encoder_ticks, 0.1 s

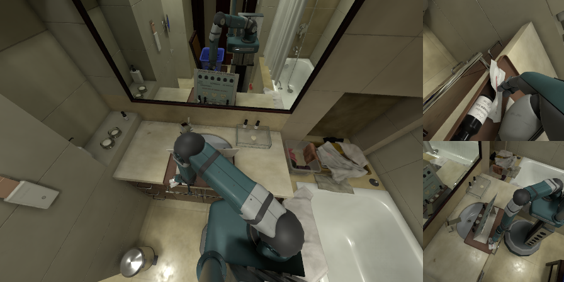R joints -58 68 107 -24 -35, 316 403 815, 28 -22 -94, 6 98 -21, 96, tips 15 -22 117, 21 116 118, 4 117 119. Torso joints 813. Base. Head 8 55. Camera 11 183 1754, 57 8 -82, 14 -99 0
1383,2824,3267,1769,1645,96,15,-22,117,21,116,118,4,117,119,813,0,0,2048,2139,2673

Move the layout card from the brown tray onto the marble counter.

1383,2822,3269,1770,1645,96,15,-22,117,21,116,118,4,117,119,813,0,0,2048,2139,2672
